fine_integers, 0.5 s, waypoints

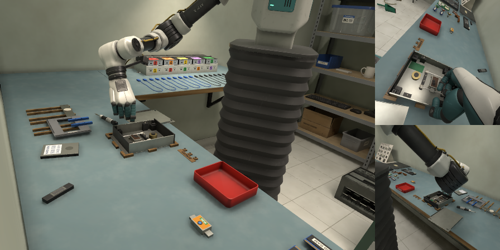R 367 -419 863, -19 1 -98, 74 66 -14, 8, tips 17 30 106, 18 62 108, 6 43 74, -10 40 66, -22 39 59. Base. Camera 1129 -11 1226, -89 -24 -40, -30 95 9
36732,-41884,86311,-12251,-26903,999,761,1745,2994,10639,1801,6183,10817,610,4327,7422,-976,4027,6616,-2151,3884,5950,0,0,0

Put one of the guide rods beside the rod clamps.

36733,-39029,84376,-9544,-27654,1117,209,1736,3379,10648,1806,5885,10805,614,4321,7470,-976,4028,6678,-2051,3884,5950,2,4,0
